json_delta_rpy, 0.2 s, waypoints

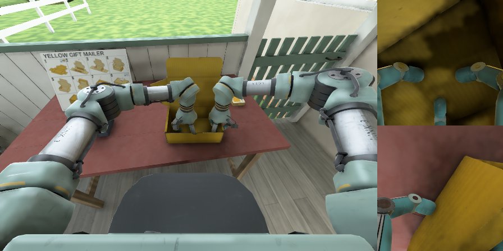R 512 -139 9, 1 -2 -100, -2 100 -2, 6, tips 0 -15 129, 6 6 127, -6 6 128. L 511 13 3, 0 2 -100, -3 100 2, 48, tips 0 31 133, 28 -16 132, -28 -16 133. Base. Head 0 49. Camera 96 3 513, 66 0 -75, 0 -100 0

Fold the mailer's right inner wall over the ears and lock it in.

{"right": {"position": {"x": -1.2, "y": 0.6, "z": -14.4}, "rotation": {"roll": -0.5, "pitch": 0.4, "yaw": 0.1}, "grip": 0.00, "thumb": {"thumb_x": 0.0, "thumb_y": 13.0, "thumb_z": -7.0}, "index": {"index_x": -9.9, "index_y": -8.2, "index_z": -7.8}, "middle": {"middle_x": 10.0, "middle_y": -8.2, "middle_z": -8.8}}, "left": {"position": {"x": -1.2, "y": 1.4, "z": -9.9}, "rotation": {"roll": 0.9, "pitch": 0.4, "yaw": -0.1}, "grip": 0.44, "thumb": {"thumb_x": 0.0, "thumb_y": 0.3, "thumb_z": 0.3}, "index": {"index_x": 11.6, "index_y": -4.2, "index_z": 5.1}, "middle": {"middle_x": -7.8, "middle_y": -3.2, "middle_z": 4.0}}, "base": {"forward": 0.0, "left": 0.1, "turn_left": 0.0}, "head": {"pan": 0.0, "tilt": -0.1}}
